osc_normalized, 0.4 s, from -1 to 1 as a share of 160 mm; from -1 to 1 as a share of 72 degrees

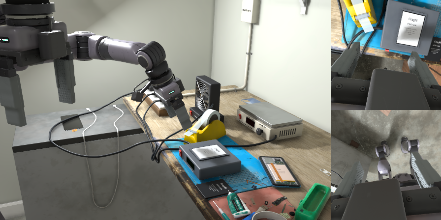R 398 67 326, 0 0 -100, 0 -100 0, 94. L 436 529 136, 30 26 -92, 71 -70 3, 94. Camera 769 -274 497, -40 84 -36, 90 43 0

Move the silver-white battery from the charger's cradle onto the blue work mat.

[0.000, 0.000, 0.000, 0.000, 0.000, 0.000, -1.00, 0.275, -0.075, -0.189, 0.086, -0.072, 0.002, -1.00]
